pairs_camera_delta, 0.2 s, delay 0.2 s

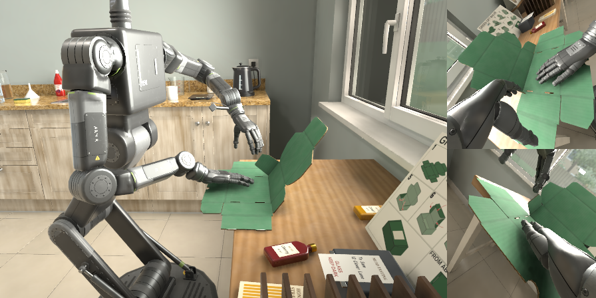R 12 173 1137, 32 87 37, 89 -41 19, 30, tips 55 104 74, 27 144 96, 4 154 101, -18 146 95, -40 123 85. L 85 -1 1241, 5 96 27, -57 -19 80, 96, tips 15 12 123, 21 -106 124, 4 -106 125, -12 -107 122, -28 -105 102. Base. Camera 1216, -3 -96 -29

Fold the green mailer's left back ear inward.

R: position x=-8 y=-11 z=-9 rotation rx=-1.4 ry=-1.2 rz=+4.3 grip=-13 thumb thumb_x=+1 thumb_y=+0 thumb_z=+0 index index_x=+0 index_y=-1 index_z=+2 middle middle_x=+0 middle_y=-24 middle_z=+20 ring ring_x=+0 ring_y=+0 ring_z=+1 little little_x=+0 little_y=+0 little_z=+0 | L: position x=+5 y=+2 z=-23 rotation rx=+0.5 ry=+7.1 rz=+2.5 grip=-15 thumb thumb_x=+0 thumb_y=-11 thumb_z=+2 index index_x=+0 index_y=+10 index_z=+2 middle middle_x=+0 middle_y=+13 middle_z=+0 ring ring_x=+0 ring_y=+13 ring_z=+0 little little_x=+0 little_y=+10 little_z=+5 | base forward=+0 left=+0 turn_left=+0.0
